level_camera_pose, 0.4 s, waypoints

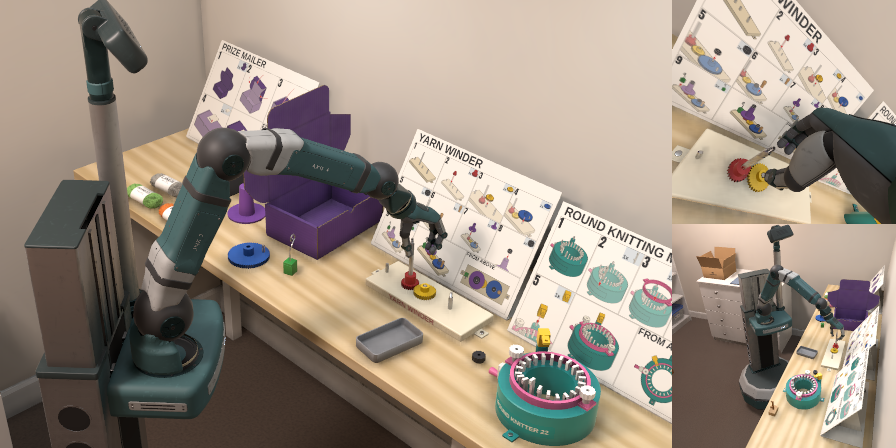R 188 1184 1835, 0 100 1, 90 0 44, 36, tips 15 21 125, 21 72 125, 4 72 125. Base. Camera 1313, 0 52 85, 100 0 0
R547796709500600501590500544036t500500500i500500500m500500500 B500500500

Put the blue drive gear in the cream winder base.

R532784722499600503585500553036
